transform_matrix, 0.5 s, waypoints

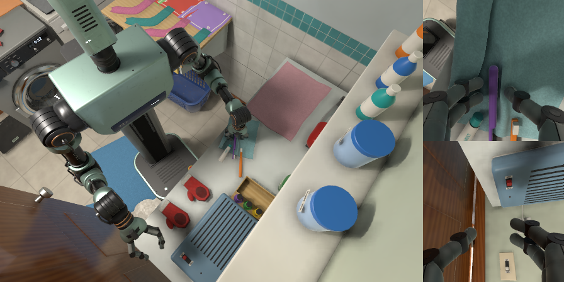R 510 -260 1094, 77 0 -64, 0 100 0, 45, tips 0 -32 145, 12 31 146, -12 30 146. L 328 326 882, 0 0 -100, 75 66 0, 28, tips 0 23 145, 12 -22 147, -12 -22 146. Base. Camera 611 -73 2033, -28 24 -93, 64 77 0
right matrix: -0.644 0.000 0.765 0.510 0.000 1.000 0.000 -0.260 -0.765 0.000 -0.644 1.094; gripper: 0.045; thumb: 0.000 -0.032 0.145; index: 0.012 0.031 0.146; middle: -0.012 0.030 0.146
left matrix: -0.660 0.752 -0.003 0.328 0.752 0.660 -0.001 0.326 0.002 -0.003 -1.000 0.882; gripper: 0.028; thumb: 0.000 0.023 0.145; index: 0.012 -0.022 0.147; middle: -0.012 -0.022 0.146
base: 0.000 0.000 0.000

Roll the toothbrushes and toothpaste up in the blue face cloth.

right matrix: -0.643 0.000 0.766 0.510 0.001 1.000 0.001 -0.260 -0.766 0.001 -0.643 1.094; index: 0.012 0.031 0.147; middle: -0.012 0.031 0.146
left matrix: -0.659 0.752 -0.003 0.327 0.752 0.659 -0.001 0.326 0.002 -0.003 -1.000 0.880; gripper: 0.019; thumb: 0.000 0.019 0.145; index: 0.012 -0.017 0.147; middle: -0.012 -0.018 0.147
